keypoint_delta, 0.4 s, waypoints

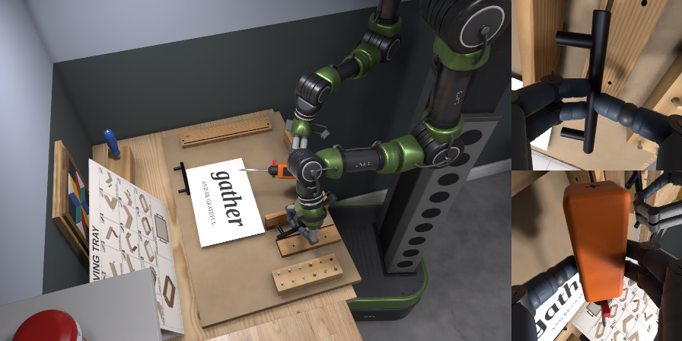R 83 959 807, -22 62 -75, 10 -75 -65, 35, tips 0 -24 143, 12 28 147, -12 29 147. L 94 1010 626, -17 98 14, 46 20 -86, 3, tips 0 6 125, 12 -13 130, -12 -14 129. Base. Camera 1951, -2 77 64, 100 3 0

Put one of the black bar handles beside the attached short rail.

R500499500502489490499512509t500535481i500467488m500468488 L506521511525501501536505496t500485489i500516491m500514492 B500500500
